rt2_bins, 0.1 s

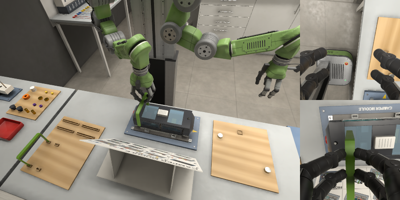R 344 60 219, 0 -1 -100, 1 100 -1, 8, tips 19 -12 146, 18 13 146, -18 12 146, -18 -12 146. L 150 590 199, 0 0 -100, 100 5 0, 69, tips 18 43 147, 18 -42 146, -18 -42 147, -18 42 146. Base. Camera 824 263 776, -63 -23 -74, -27 96 -6

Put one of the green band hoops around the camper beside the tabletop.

0 124 146 128 128 128 129 255 128 128 128 128 128 128 128 128 128 128 128 128 128 128 128 128 128 128 114 128 128 128 128 128 128 128 128 128 128 128 128 128 128 128
